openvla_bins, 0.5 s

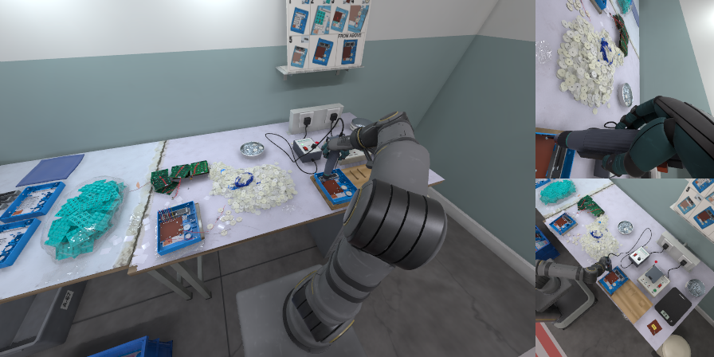R 230 -79 630, 15 33 93, -92 -30 25, 32, tips 13 14 105, 20 58 105, 5 58 105. Base. Head -17 45. Camera 574, 0 -71 -71

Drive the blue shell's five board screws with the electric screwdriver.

128 128 128 128 128 128 52 128 128 128 128 128 128 128 128 128 128 128 128 128 128
